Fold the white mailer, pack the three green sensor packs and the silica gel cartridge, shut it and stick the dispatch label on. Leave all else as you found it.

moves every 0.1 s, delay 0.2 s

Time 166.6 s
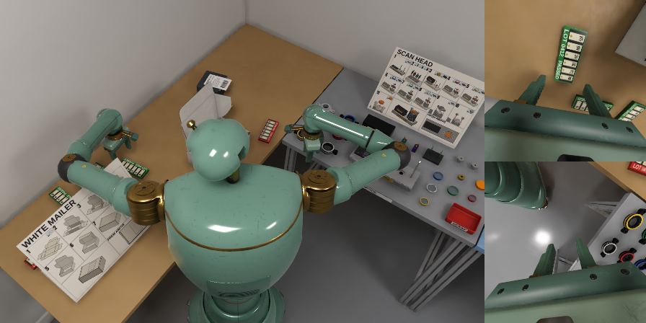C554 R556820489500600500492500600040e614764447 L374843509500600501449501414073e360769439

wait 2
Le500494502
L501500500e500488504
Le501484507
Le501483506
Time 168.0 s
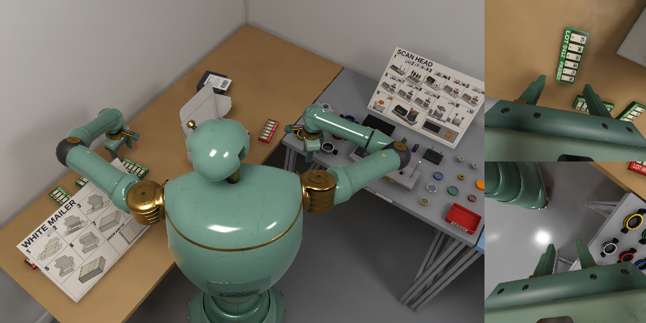C554 R556820489500600500492500600040e614764447 L374843510499600501449500414073e363753446

L500500500
hold
hold
L500513498e500511500
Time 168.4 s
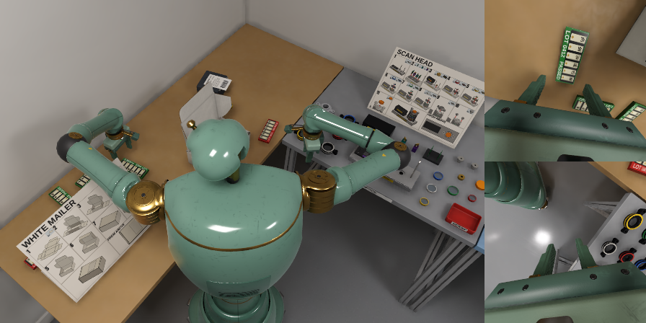C554 R556820489500600500492500600040e614764447 L373843510499600500449500414073e364752446

L499528496e500523500
L498537495e502528502
L498535497e504525503
L500527499
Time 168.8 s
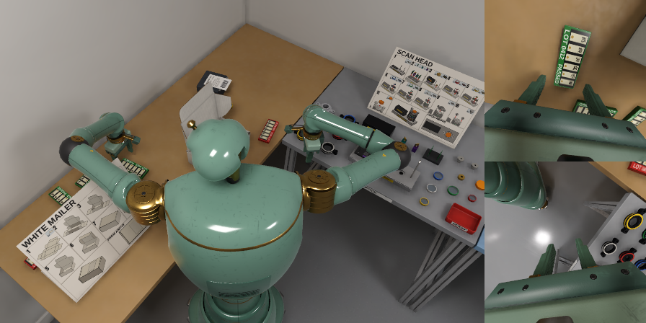C554 R556820489500600500492500600040e614764447 L373853509499600500449500414073e364760447

L500519499
L500509500
L500503500
hold
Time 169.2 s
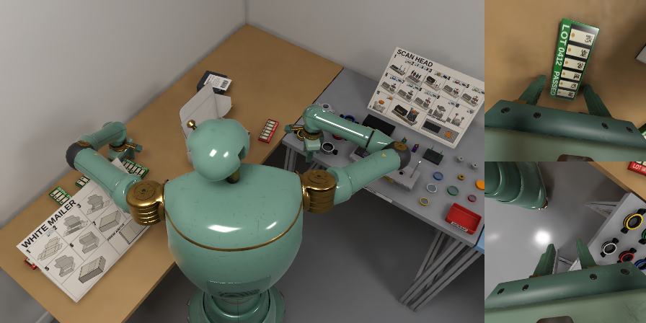C554 R556820489500600500492500600040e614764447 L374861509500600500449500414073e366765448

L500500499500500500471
hold
hold
hold
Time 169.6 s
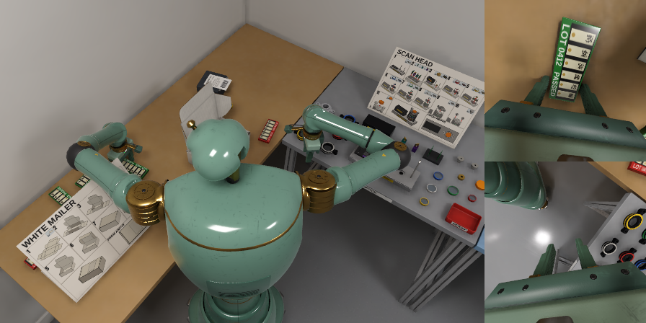C554 R556820489500600500492500600040e614764447 L374862509500600500449500414051e366766448

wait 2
L501481500500500500490
L502462500500499500500
L509451496500495500500
L518451491499490500500
L526457486499486500500
